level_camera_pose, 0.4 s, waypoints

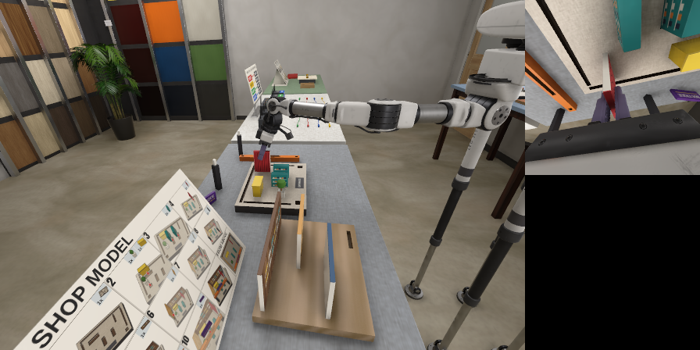R -29 443 948, -33 94 5, -15 0 -99, 10. Base. Camera 549, -2 49 87, 100 5 0
R493611487467594505485500401010 B500500500

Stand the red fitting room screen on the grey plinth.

R493611487467594505485500401023
